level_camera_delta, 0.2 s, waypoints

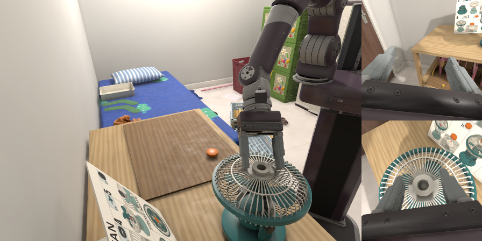R 171 339 398, -5 68 -73, -100 -3 5, 66. L 702 383 363, -67 7 -74, -69 30 66, 94. Base. Camera 564, -3 48 88, 100 5 0

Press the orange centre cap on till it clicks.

R493474509499502499500 L500500500 B500500500
